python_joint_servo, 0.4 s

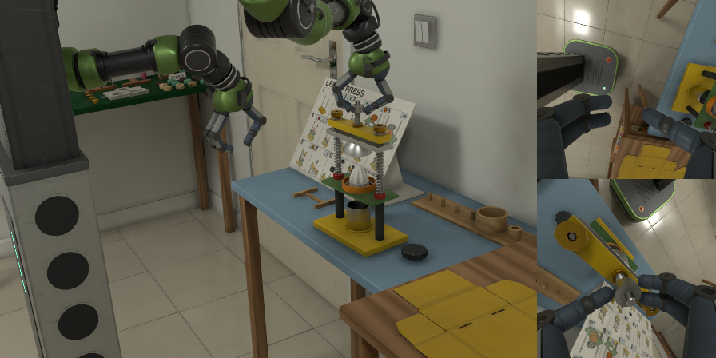R joints -36 43 46 -24 -80 -109, 598 139 311, -22 14 -97, -81 52 26, 28, tips 0 -24 128, 12 21 130, -12 22 131. L joints -27 -34 130 -24 -64 -141, 303 156 282, 0 0 -100, 99 13 0, 34, tips 0 27 130, 12 -25 131, -12 -25 131. Torso joints 837. Base. Camera -228 -1056 732, 41 83 -37, 88 -47 -7
right.servo_j([-0.623, 0.751, 0.796, -0.411, -1.393, -1.908])
right.gripper.move(0.028)
right.move_thumb(0.000, -0.024, 0.128)
right.move_index(0.012, 0.021, 0.130)
right.move_middle(-0.012, 0.022, 0.131)
left.servo_j([-0.469, -0.586, 2.267, -0.420, -1.110, -2.467])
left.gripper.move(0.034)
left.move_thumb(0.000, 0.027, 0.130)
left.move_index(0.012, -0.025, 0.131)
left.move_middle(-0.012, -0.025, 0.131)
torso.move(0.837)
base.move(0.000, 0.000, 0.000)

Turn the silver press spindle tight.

right.servo_j([-0.608, 0.708, 0.874, -0.122, -1.154, -2.856])
right.move_index(0.012, 0.020, 0.130)
right.move_middle(-0.012, 0.021, 0.130)
left.move_thumb(0.000, 0.026, 0.130)
left.move_index(0.012, -0.025, 0.130)
